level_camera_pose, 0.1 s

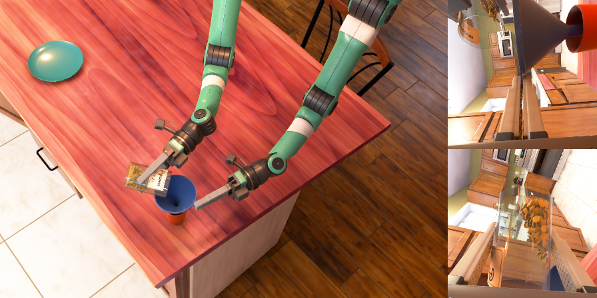R -143 1127 565, -63 6 -77, -11 98 17, 68. L 5 1189 538, -85 0 -52, 0 100 0, 2. Base. Camera 1355, 5 86 51, 100 -6 0
R464782391437506423489598517068 L501797385415500448500600500002 B500500500

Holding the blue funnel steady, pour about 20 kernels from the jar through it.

R465781391436504423485597518063 L501797384415500448500600500003
